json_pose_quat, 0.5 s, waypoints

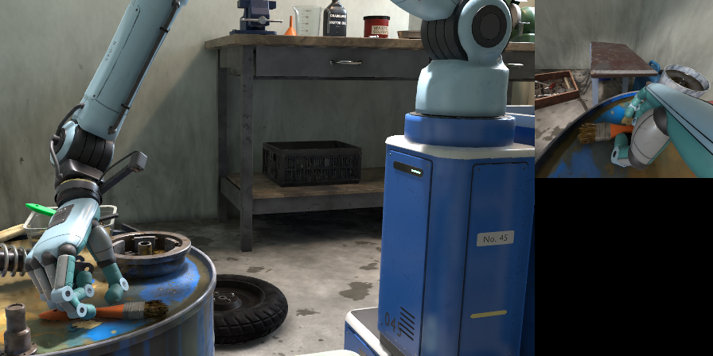R 915 205 7, -33 29 -90, 56 83 6, 21, tips 20 28 128, 20 83 129, 7 52 88, -12 48 79, -26 46 71. Camera 908 941 323, -28 -94 -18, -96 28 1
{"arm": {"position": [0.915, 0.205, 0.007], "rotation": [0.205, -0.278, -0.934, -0.092], "gripper": 0.021, "thumb": [0.020, 0.028, 0.128], "index": [0.020, 0.083, 0.129], "middle": [0.007, 0.052, 0.088], "ring": [-0.012, 0.048, 0.079], "little": [-0.026, 0.046, 0.071]}}

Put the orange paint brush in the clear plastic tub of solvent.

{"arm": {"position": [0.916, 0.205, -0.005], "rotation": [0.207, -0.278, -0.933, -0.095], "gripper": 0.022, "index": [0.020, 0.083, 0.130], "ring": [-0.012, 0.048, 0.078], "little": [-0.025, 0.047, 0.071]}}
